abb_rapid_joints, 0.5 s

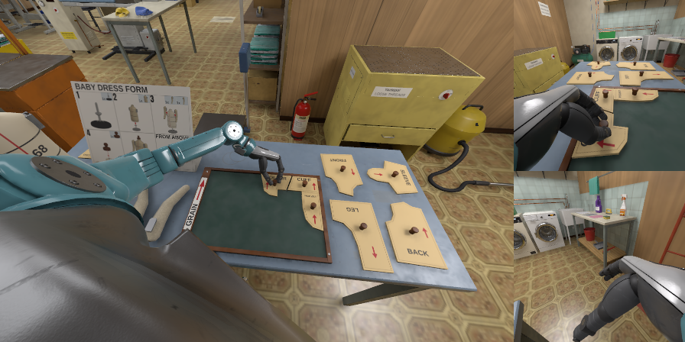R joints -23 0 -18 144 121 97 -58, 294 -311 89, 64 -18 -75, -33 -94 -6, 96, tips 15 -12 123, 21 106 124, 4 106 125. L joints 31 45 -30 80 98 -60 -19, 478 240 33, -29 -53 -80, -87 50 -1, 11, tips 15 -33 125, 21 -60 126, 4 -58 125. Torso joints 315. Base. Head 38 50. Camera 126 47 566, 50 39 -77, 61 -79 0
T_ROB_R: MoveAbsJ [-23.0,0.4,-18.2,144.0,120.6,97.3,-58.0], vmax, fine, tool0;
T_ROB_R: g_MoveTo 96.0;
T_ROB_R: Set_thumb [15.0,-12.0,123.1];
T_ROB_R: Set_index [21.2,105.6,124.3];
T_ROB_R: Set_middle [4.0,106.3,125.3];
T_ROB_L: MoveAbsJ [31.1,45.3,-30.3,79.6,97.7,-60.3,-19.5], vmax, fine, tool0;
T_ROB_L: g_MoveTo 11.2;
T_ROB_L: Set_thumb [14.7,-32.6,124.6];
T_ROB_L: Set_index [21.4,-59.8,125.9];
T_ROB_L: Set_middle [4.3,-57.8,125.0];
Set_torso [315.0];
Set_base [0.0,0.0,0.0];
Set_head [37.7,50.4];

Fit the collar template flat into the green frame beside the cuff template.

T_ROB_L: MoveAbsJ [31.8,44.5,-30.5,78.4,97.5,-60.5,-20.0], vmax, fine, tool0;
T_ROB_L: g_MoveTo 13.9;
T_ROB_L: Set_thumb [15.2,-31.1,124.7];
T_ROB_L: Set_index [21.4,-61.8,125.9];
T_ROB_L: Set_middle [4.2,-59.5,124.9];
Set_base [0.0,-0.1,0.0];
